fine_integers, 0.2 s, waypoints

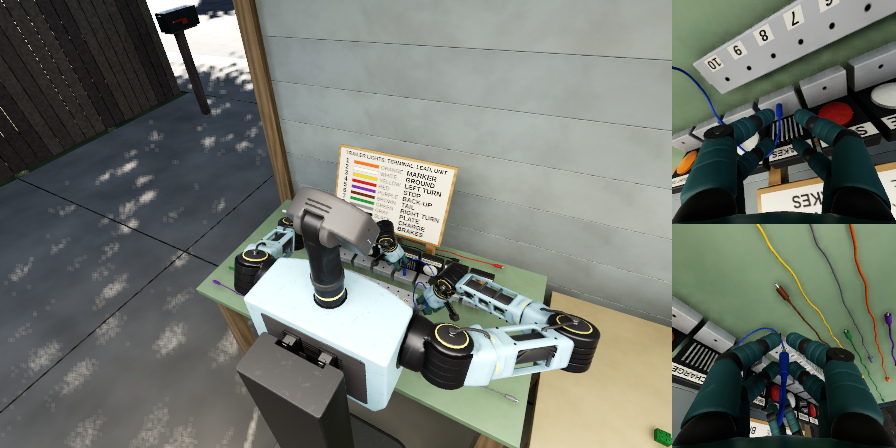R 414 -124 164, 18 26 -95, -79 61 2, 4, tips 19 -10 131, 19 10 131, -19 11 131, -19 -11 131. L 568 56 134, 32 -8 -94, 41 91 6, 19, tips 19 18 131, 19 -17 131, -19 -18 131, -19 18 131. Base. Camera -294 -269 1154, 62 42 -66, 49 -87 -9
41368,-12358,16436,-12585,25645,2240,417,1856,-1034,13109,1857,1003,13138,-1857,1106,13138,-1857,-1112,13143,56754,5629,13437,6045,27410,-147,1858,1859,1767,13089,1857,-1712,13101,-1857,-1805,13073,-1857,1759,13086,0,0,0

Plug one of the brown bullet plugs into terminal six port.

47678,-4115,14985,-8673,27001,1576,369,1856,-1083,13101,1857,953,13074,-1857,-2492,10737,-1857,2284,10943,50977,12229,18124,8557,27466,-600,1858,1859,1774,13087,1857,-1722,13096,-1857,-1857,13057,-1857,1741,13078,-6,-15,0
